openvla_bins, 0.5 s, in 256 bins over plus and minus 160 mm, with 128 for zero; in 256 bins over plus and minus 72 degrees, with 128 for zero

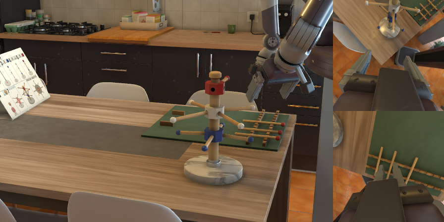R 350 -66 2046, -30 94 16, -14 -21 97, 26. L 271 -46 1355, -22 59 78, 94 -10 34, 94. Base. Camera 1445, -1 -96 -29

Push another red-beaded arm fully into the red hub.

179 170 197 132 164 130 70 128 128 128 128 128 128 255 128 128 128
